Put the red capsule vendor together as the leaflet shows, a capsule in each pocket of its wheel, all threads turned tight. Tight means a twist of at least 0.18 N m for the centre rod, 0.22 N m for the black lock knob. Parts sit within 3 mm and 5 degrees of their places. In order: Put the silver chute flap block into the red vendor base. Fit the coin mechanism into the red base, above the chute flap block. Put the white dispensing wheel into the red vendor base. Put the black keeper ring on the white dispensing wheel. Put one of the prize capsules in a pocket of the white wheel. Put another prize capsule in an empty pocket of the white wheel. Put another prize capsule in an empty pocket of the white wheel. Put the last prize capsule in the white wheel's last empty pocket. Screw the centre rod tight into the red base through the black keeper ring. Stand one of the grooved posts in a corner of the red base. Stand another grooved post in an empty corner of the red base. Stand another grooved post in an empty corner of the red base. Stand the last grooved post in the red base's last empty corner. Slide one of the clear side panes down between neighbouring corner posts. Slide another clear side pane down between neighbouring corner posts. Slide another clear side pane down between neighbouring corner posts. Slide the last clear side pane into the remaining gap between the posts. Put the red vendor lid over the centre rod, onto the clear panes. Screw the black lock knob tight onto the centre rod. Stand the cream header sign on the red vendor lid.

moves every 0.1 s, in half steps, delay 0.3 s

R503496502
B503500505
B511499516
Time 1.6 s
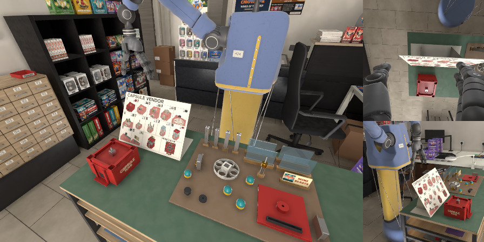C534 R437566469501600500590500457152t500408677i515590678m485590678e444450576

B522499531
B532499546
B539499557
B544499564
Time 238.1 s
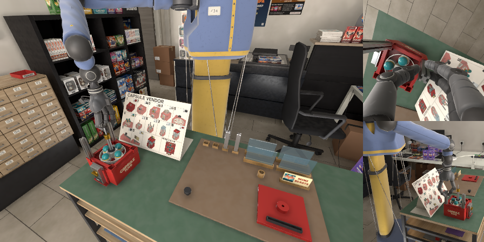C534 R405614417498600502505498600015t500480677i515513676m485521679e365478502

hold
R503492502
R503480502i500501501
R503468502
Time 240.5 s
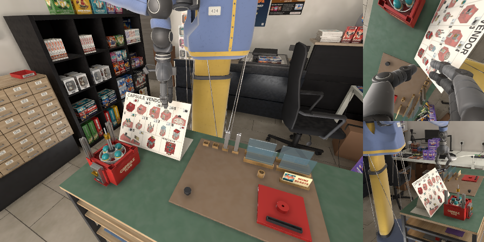C534 R483583421498600501503499600030t500473677i515525678m485525678e388463460

R629502509e595508419
R627508508e602514424
R623520510501498498500e603522429
R617534509e600532437
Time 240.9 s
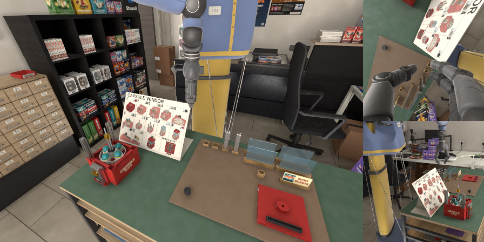C534 R511583422499600501503499600030t500473677i515525678m485525678e409462437

R608552508e599546446
R594568508e589560457
R575582507
R556590506
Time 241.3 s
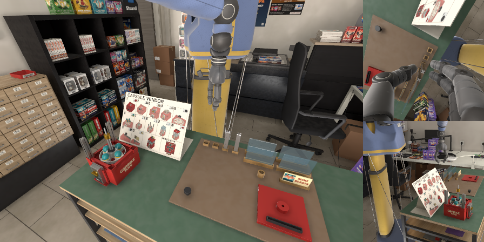C534 R537590423499600502502498600030t500473677i515525678m485525678e434465420

R535590505
R519578503497498498500e517558497
R509560501
R503540502
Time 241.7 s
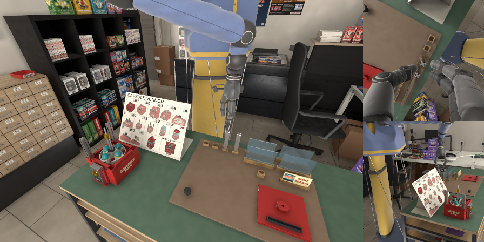C534 R552608424499600503502498600030t500473677i515525678m485525678e453480411

R501524503
R502512501
hold
R502500501
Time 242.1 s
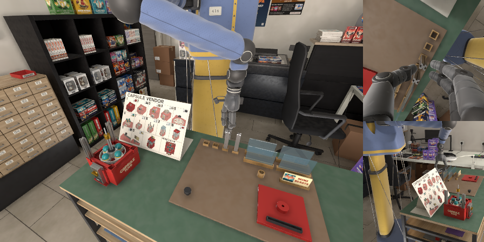C534 R554620424500600502501498600030t500473677i515525678m485525678e457490410

hold
hold
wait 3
R501514503500502500500
R501532503502504501500
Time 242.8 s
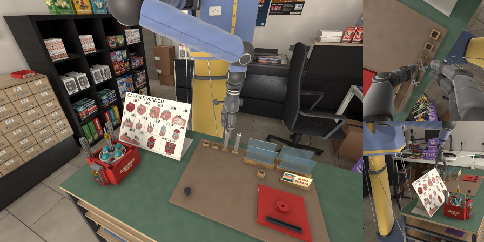C534 R554622424500600501501499600030t500473677i515525678m485525678e457492411

R502540501
R503538502
R501532503
R501524503
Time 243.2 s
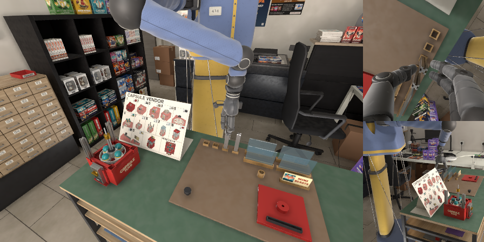C534 R554627424500600502503498600030t500473677i515525678m485525678e457494411

R502514504
R503506502t500505500i500495500m500495500
R502500501t500512500i500488500m500489500
Rt500508497i500494498m500494498e496492499
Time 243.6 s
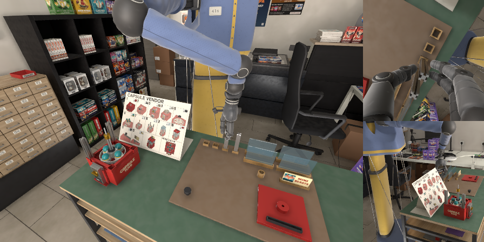C534 R554634424500600502503498600030t500473677i515525678m485525678e458500411

Rt500503500i500497500m500497500
Rt500504499i500497499m500497499
Rt500513496i500489497m500488497
Rt500524489i500481492m500480492
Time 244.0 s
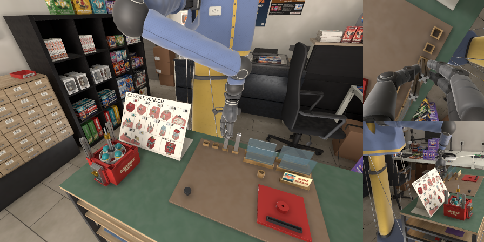C534 R554634424500600502503498600014t500481676i515517677m485518678e458500411

Rt500527486i500480491m500476489
R502496501t500521489i500489495m500477490
R500484500t500517492i500497500m500478492
R496468499t500514494i500501502m500480493
